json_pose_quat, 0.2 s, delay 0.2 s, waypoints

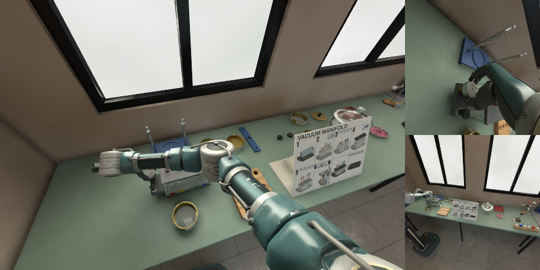R 514 136 106, -16 -24 -96, 95 -28 -9, 39, tips 14 19 124, 24 74 125, 6 73 124, -10 40 61, -21 40 55. Base. Head -12 46. Camera 133 -16 703, 68 -15 -72, -21 -98 0
{"arm": {"position": [0.514, 0.136, 0.106], "rotation": [0.046, 0.789, 0.597, -0.139], "gripper": 0.039, "thumb": [0.014, 0.019, 0.124], "index": [0.024, 0.074, 0.125], "middle": [0.006, 0.073, 0.124], "ring": [-0.010, 0.040, 0.061], "little": [-0.021, 0.040, 0.055]}, "base": [0.000, 0.000, 0.000], "head": [-0.210, 0.801]}

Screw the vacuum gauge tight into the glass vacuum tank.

{"arm": {"position": [0.514, 0.134, 0.108], "rotation": [0.099, 0.441, 0.886, -0.099], "gripper": 0.044, "thumb": [0.015, 0.019, 0.124], "index": [0.024, 0.075, 0.125], "middle": [0.006, 0.074, 0.124], "ring": [-0.010, 0.040, 0.063], "little": [-0.021, 0.040, 0.057]}, "head": [-0.206, 0.800]}
